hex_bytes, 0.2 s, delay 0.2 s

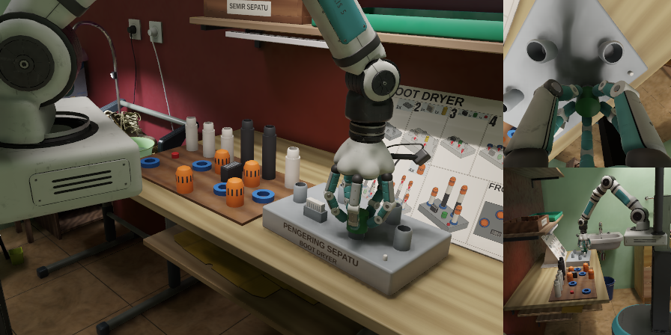R 198 396 759, 0 100 0, -86 0 -51, 37, tips 0 -26 146, 25 -8 146, 16 22 147, -16 21 146, -24 -8 146. Base. Camera 1254, 0 37 93, 100 -1 0

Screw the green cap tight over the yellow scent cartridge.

8027FD8057FE8022FEACF8007D88008347E68008348477FC7D184E7FF7BB7E67FE800800800
